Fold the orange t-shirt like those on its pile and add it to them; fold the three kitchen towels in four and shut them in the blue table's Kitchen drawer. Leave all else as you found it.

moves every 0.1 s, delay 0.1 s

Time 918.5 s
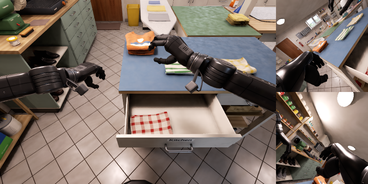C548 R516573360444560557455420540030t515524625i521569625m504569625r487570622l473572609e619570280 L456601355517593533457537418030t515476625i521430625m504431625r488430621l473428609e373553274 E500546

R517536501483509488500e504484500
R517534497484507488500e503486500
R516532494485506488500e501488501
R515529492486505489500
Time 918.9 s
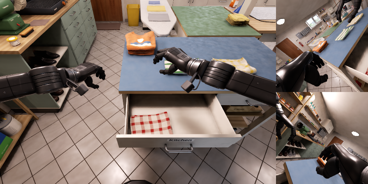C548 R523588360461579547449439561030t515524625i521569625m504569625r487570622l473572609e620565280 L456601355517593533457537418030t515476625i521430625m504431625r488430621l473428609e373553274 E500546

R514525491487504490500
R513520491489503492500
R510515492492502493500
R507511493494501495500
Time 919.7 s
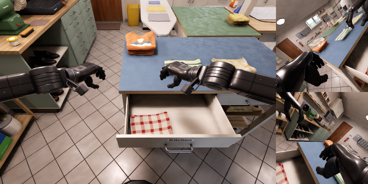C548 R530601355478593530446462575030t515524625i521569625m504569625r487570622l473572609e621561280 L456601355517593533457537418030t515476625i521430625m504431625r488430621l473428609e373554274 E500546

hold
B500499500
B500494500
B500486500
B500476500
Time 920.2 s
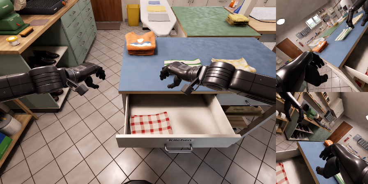C548 R531601355478593530446463575030t515524625i521569625m504569625r487570622l473572609e622561280 L457601355518593533457538418030t515476625i521430625m504431625r488430621l473428609e374554274 E500546

B500467500
R505499499500500500500 B500458500
B500451500
B500445500
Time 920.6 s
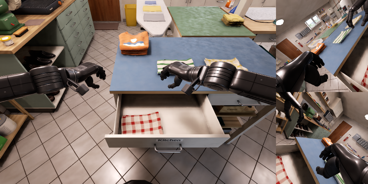C548 R531601355478593530446463575030t515524625i521569625m504569625r487570622l473572609e621561279 L457601355517593533457537418030t515476625i521430625m504431625r488430621l473428609e374554275 E500546

B500439501
R500499499 B500435501
B500432500
B500429500
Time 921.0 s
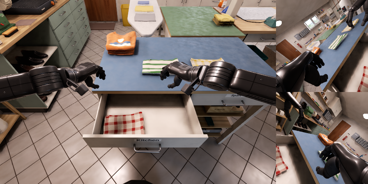C548 R530601355478593530446463575030t515524625i521569625m504569625r487570622l473572609e621561280 L457601355518593533457537418030t515476625i521430625m504431625r488430621l473428609e373554275 E500546

B500429500
B500431500
B500432500
B500435501
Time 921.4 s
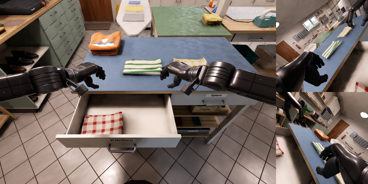C548 R530601355478593530446463575030t515524625i521569625m504569625r487570622l473572609e620561280 L456601355517593533457537418030t515476625i521430625m504431625r488430621l473428609e373554274 E500546

B500439501
B500445500
B500453500
B500460500
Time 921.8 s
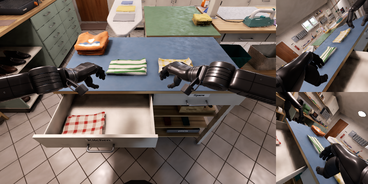C548 R530601355478593530446462575030t515524625i521569625m504569625r487570622l473572609e619561280 L456601355517593533457537418030t515476625i521430625m504431625r488430621l473428609e372554274 E500546

B500468500
B500477500
B500487500
L498499499 B501493500
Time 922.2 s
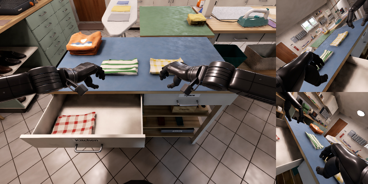C548 R530601355478593530446462575030t515524625i521569625m504569625r487570622l473572609e619561280 L456601355517593533457537418030t515476625i521430625m504431625r488430621l473428609e372554274 E500546

B504490500
B509479500
B515465500
B520454500
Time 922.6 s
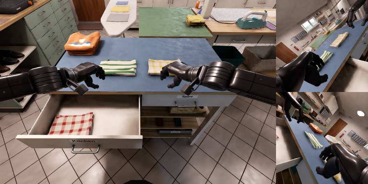C548 R531600355479593531445463575030t515524625i521569625m504569625r487570622l473572609e623561280 L457601355518593533458538418030t515476625i521430625m504431625r488430621l473428609e376554276 E500546

L507499502500501501500 B524445500
B525441500
B525440500
B524443500
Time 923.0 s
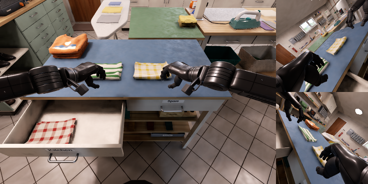C548 R530601355478593530446463575030t515524625i521569625m504569625r487570622l473572609e620561279 L456601355517593533456537418030t515476625i521430625m504431625r488430621l473428609e372553274 E500546

B521450500
B517460500
B512471500
L496499497 B507484500
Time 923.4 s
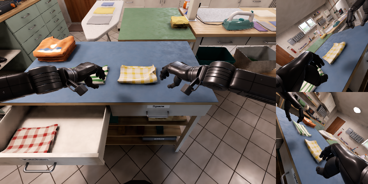C548 R529601354478593530446462575030t515524625i521569625m504569625r487570622l473572609e619561279 L455601355517593533456537418030t515476625i521430625m504431625r488430621l473428609e371553273 E500546

hold
hold
hold
hold
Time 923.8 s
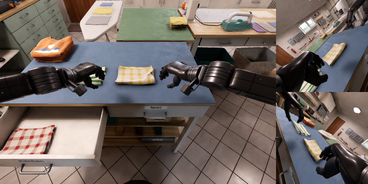C548 R530601355478593530445463575030t515524625i521569625m504569625r487570622l473572609e621561280 L456601355518593533457538418030t515476625i521430625m504431625r488430621l473428609e373554274 E500546

hold
hold
hold
hold
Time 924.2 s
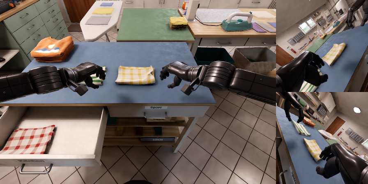C548 R530601355478593530446463575030t515524625i521569625m504569625r487570622l473572609e620561280 L456601355517593533457537418030t515476625i521430625m504431625r488430621l473428609e373554274 E500546

R498500501t500501500r500499500 L500500502m500501500
R493505516498500498500l500499500 L507505516498502501500i500501500r500501500l500501500
R488511532495500497500r500499500l500498500 L514511533495504503500t500499500i500502500m500501500r500502500l500502500
R484514543494501496500t500505499i500497499m500498499 L518514544493506504500t500495499m500501500
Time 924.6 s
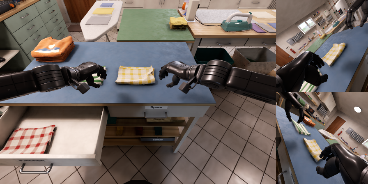C548 R528603361480594528445466576030t515524625i521569625m504569625r487569622l473571609e616561286 L459603361517594530454534418029t515476625i521431625m504432625r488431621l473428609e377553281 E500546

R485516544494501495500t500501500i500499500m500499500r500499500 L518515546493506504500t500498500m500501500l500502500
R485514540494501495500t500505499i500498500m500499500l500499500 L517514542494506504500t500496500i500501500m500502500r500501500e538484537
R485513537494500495500t500501500m500499500r500498500l500499500 L516513538494506504500t499500500i500501500r500501500l500502500e540488535
R486512535495500496500t500503500l500499500 L514512536495505505500t500497500i500502500l500501500e540494531
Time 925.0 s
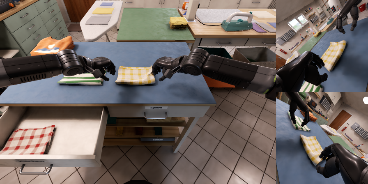C548 R522610376486597519444476579024t515528624i521567625m504568625r487568622l473570609e603561297 L465610377514597519445524420024t515472624i521433625m504433625r488432621l473431609e391548295 E500546

R487515534495501496500t500506499i500497499m500498499l500498500 L514514535494505504500t500501500m500501500r500502500l500501500
R488513535495500496500t499500500i500499500m500499500r500499500l500499500 L514513536495504504500
R487514535495499496500t500503499i500497500m500499500r500499500l500498500 L514514535495503504500t500501500l500501500
R488514535496499496500t500498501i500502501m500501501l500499500 L514514534496502504500t500499500i500501500m500501500l500501500
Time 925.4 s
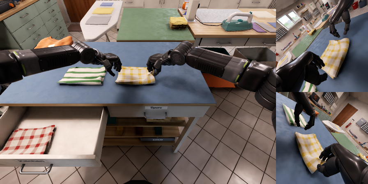C548 R517615390491599511442486580020t515531624i521565625m504566625r487566622l473568609e587562306 L471616391509599511440514421023t515472624i521434625m504434625r488434621l473431609e407553305 E500546

R488514532496499496500t501503500i500499500m500499500r500499500l500499500 L513514532496501504500r500501500l500502500
R491513526496499496500t500498501m500498500r500499500l500499500 L511513525496501504500t500496499i500502499
R493513518496498497500t500501500i500497500m500499500 L508512517496502504500t500499500i500501500m500501500
R496511509498499497500t500497500i500499500m500499500 L504511508
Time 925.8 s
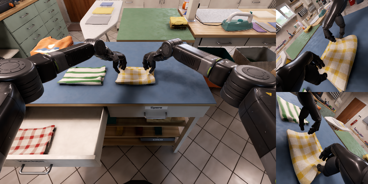C548 R514621400496600504440494580018t515531624i521564625m504565625r487565622l473567609e567566311 L475621401504600504438506422019t515470624i521436625m504435625r488435621l473433609e426561311 E500546

R497511502499500498500t500498500m500499500 L502511502499500502500
R499510498i500501500 L501511499
R500510498499500499500 L501510498499500501500
R500509499499500499500 L501509498499500501500
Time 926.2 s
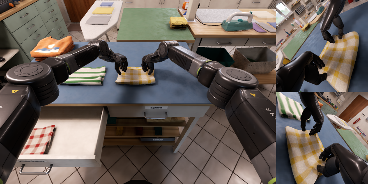C548 R513626401498600503440496580020t515529624i521564625m504564625r487565622l473567609e562568312 L476626402502600503437504422020t515470624i521436625m504436625r488435621l473433609e431564312 E500546

R499508499499500499500 L501508498499500501500
R500505498 L500505499
hold
hold
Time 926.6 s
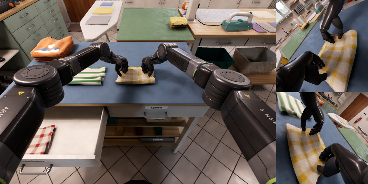C548 R513628402499600502440498580019t515530624i521564625m504564625r487565622l473567609e560569312 L476628402502600502437502422020t515470624i521436625m504436625r488435621l473433609e433566312 E500546

hold
Lm499500500
Rt501499501
R499500495 L500501495m499499500
R499500487e520496499 L499501487m500499500
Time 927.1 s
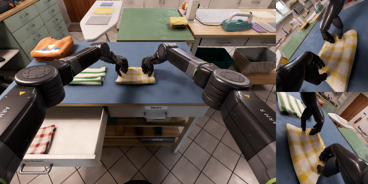C548 R513628401499600502440498580019t514530624i521564625m504564625r487565622l473567609e560569312 L476628402501600502437502422019t514470624i521436625m503436625r488435621l473433609e433565312 E500546

R499500480 L499501480t500501500
R500500476 L499501476t501502501e470487495
R500500475 L499501475t501503501
R501500476t501497500 L499501475
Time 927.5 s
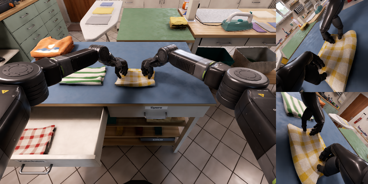C548 R512628394499600502440498580018t515531624i521564625m504564625r487565622l473567609e572566310 L476628395501600502437503422019t514469624i521436625m504435625r488435621l473433609e421561310 E500546

R500500476 L499501475499500500500
R499500477 L499501476t502503501m501501500
R499500477499501500500t501497501 L499501476t502504501
R500500477 L499501476
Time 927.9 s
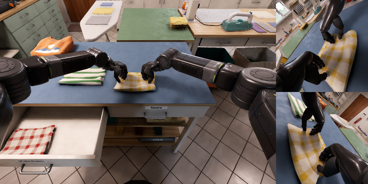C548 R512628385499600502440498580019t515530624i521564625m504564625r487565622l473567609e580565309 L475628386501600502437502422019t515470624i521436625m504436625r488435621l473433609e414556308 E500546

R500500476 L499501476
R500500477t502497501 L499501476
R500500481 L499501480500501500500e490493496
Re505497498 L500501487e495495499
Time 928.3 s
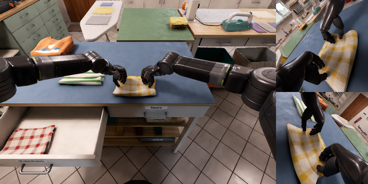C548 R512628377499600502440498580020t516529625i521564625m504564625r487565622l473567609e585564307 L475628378501600502437502423020t515471625i521436625m505436625r488435621l473433609e408553306 E500546

Lt501503500
R500500499 Lm499500500
Rt500498500
R500500497 L500501497m499500501
R500500490 L500501490
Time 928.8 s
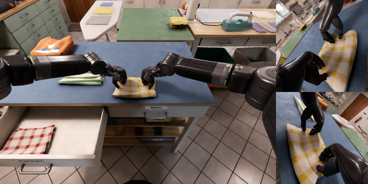C548 R512628376499600501440498580020t515529625i521564625m504564625r487565622l473567609e586563307 L475628377501600502436502423020t515471624i521436625m504436625r488435621l473433609e408552305 E500546

R500500482 L499501481
R500500477 L499501476m500499500
R500500476 L499501474
R500500477 L499501475
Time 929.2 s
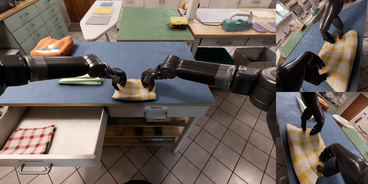C548 R512628370499600502440498580020t515529624i521564625m504564625r487565622l473567609e590563305 L475628371501600502436502423020t515471624i521436625m503436625r488435621l473433609e404549303 E500546

R499500477 L499501475t501502501e490494494
R499500477 L499501476m501499500e492494495
R499500477 L499501477
R501500484 L499501483
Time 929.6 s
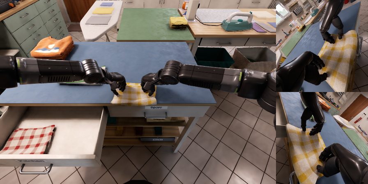C548 R511628362499600502440498580020t515529624i521564625m504564625r487565622l473567609e594563303 L474628363501600502436502423020t515471624i521436625m504436625r488435621l473433609e400547301 E500546

Rt500499500 Lt500503501
hold
hold
hold
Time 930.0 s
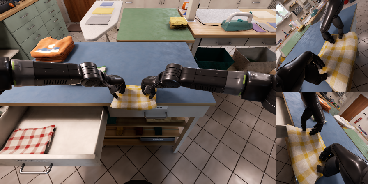C548 R511628359499600501440498580020t515529624i521564625m504564625r487565622l473567609e595563302 L474628360501600502436502423020t515471625i521436625m504435625r488435621l473433609e399547301 E500546

hold
Rt500499501
hold
Lm499500500
Lm499500501
Lt500502500
hold
Rt500499500
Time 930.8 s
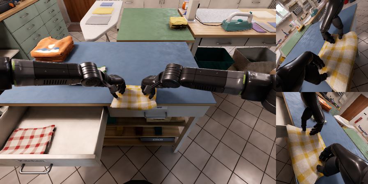C548 R511628359499600501440498580020t515529625i521564625m504564625r487565622l473567609e595563303 L474628360501600502436502423020t515471624i521436625m504436626r488435621l473433609e399547301 E500546

R500499499t500498500i500501500m500501500r500501500l500501500e499497501 L499500498t501503500i500499500m500498500r500499500l500499500
R500493499501500501500e501494500 L499494498
R500484499502500501500t500497500i500501500 L498485498501500499500t501504500i500498500m500497499l500498500
R500478499503500502500t500496500i500501500m500502500r500501500l500501500 L498479498502500498500t500504500r500499500
R500477498503500502500t500499500i500501500r500501500l500502500 L499477497503500498500t499501500i500498500m500498500r500498500l500498500
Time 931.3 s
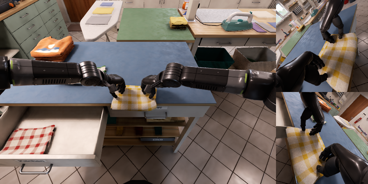C548 R511625359498600503440497580023t515527625i521565625m504565625r487566622l473568609e596560302 L474625360502600502436503423025t516474624i521434625m504434625r488434621l473432609e397545299 E500546

R500479495506500504500t500497500i500505500m500505500r500505500l500505500 L498479494506499495500t499502500i500496500m500496500r500495500l500495500
R500480491511501508500t500500499i500502500m500502500r500502500l500502500 L498480491510498492500t500501500i500497500m500498500r500497500l500497500
R500482486514501510500t500494500i500507500m500506500r500506500l500506500 L497482485513498489500t500506500i500493500m500494500r500493500l500493500
R498483482515501511500t500499500i500501500m500501500r500501500l500501500 L497483481515498488500t500501500i500498500m500499500r500499500l500499500
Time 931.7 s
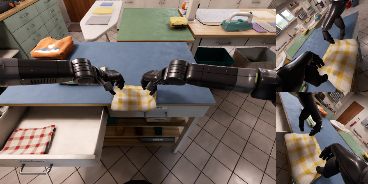C548 R511617357491599513442484580028t515525624i521569625m504569625r487569622l473571609e602561298 L473617358509599512438515423030t515476624i521431625m504430625r488430621l473428609e389547293 E500546

R497486480515501511500t500494500i500506500m500506500r500506500l500506500 L497486479515498488500t500506500i500494500m500494500r500494500l500494500
R496490480515501511500t500499500i500501500m500501500r500501500l500501500 L497490479515497488500t500501500i500499500m500499500r500499500l500499500
R496495480514501510500t500493500i500506500m500506500r500506500l499507500 L499495480513498490500t500507500i500494500m500493500r500493500l500493500
R496499481512501509500t500499500i500501500m500501500r500501500l499501500 L500499480512498491500t500501500i500499500m500499500r500499500l500499500
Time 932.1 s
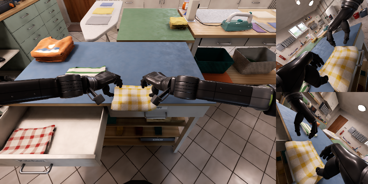C548 R509612351477592533447460575038t515521624i521573625m504573625r487574622l473576609e609572291 L473612351524592532445540427040t515480624i521426625m504426625r488425621l472423609e379561282 E500546

R495502481510501508500t500494500i500506500m500506500r500506500l500506500 L502502481511498493500t500506500i500494500m500494500r500494500l500494500
R494504481510501507500t500499500i500501500m500501500r500501500l500501500e503527486 L503504479510498493500t500501500i500499500m501499500r500499500l500499500
R493504480510501507500t500494500i500506500m500506500r500506500l500506500 L504504480510499493500t500507500i500494500m501494500r500494500l500495500
R493504481510501507500t500499500i500501500m500501500r500501500l500503500 L504504481510499493500t500501500i500499500m500499500r500499500l500496500e496526481
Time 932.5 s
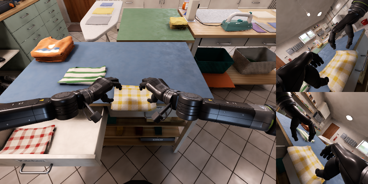C548 R507612344469583546453445568046t515516624i521578626m504578625r487578622l473581610e610582285 L474612344532583545452555432049t515485624i521421625m504421625r488421621l472418610e375573274 E500546

R494504484510501507500t500494500i500506500m500506500r500506500l500505500 L503505485510498493500t500506500i500494500m500494500r500494500l500494500e498525482
R496506488510501507500t500499500i500501500m500501500r500501500l500503500 L503505487510498493500t500501500i500499500m500499500r500499500l500497500
R498509492508500506500t500494500i500506500m500506500r500506500l500504500 L501509492508499494500t500507500i500494500m500494500r500494500l500496499
R499513496506500504500t500498500i500501500m500501500r500501500l500502500 L500512495506500496500t500501500i500499500m500499500r500499500l500499500
